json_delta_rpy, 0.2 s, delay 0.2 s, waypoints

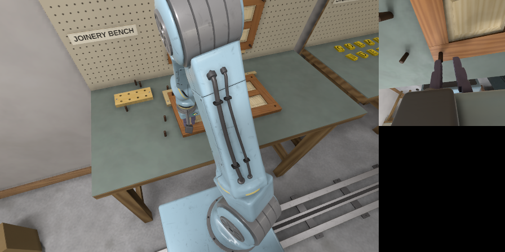R 429 34 60, -1 0 -100, 0 -100 0, 20. Base. Camera 9 161 635, 56 -19 -80, -31 -95 0

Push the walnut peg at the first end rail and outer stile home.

{"arm": {"position": {"x": -0.2, "y": 0.1, "z": -19.4}, "rotation": {"roll": -0.5, "pitch": 0.1, "yaw": -0.3}}, "base": {"forward": 0.0, "left": 0.6, "turn_left": 0.0}}
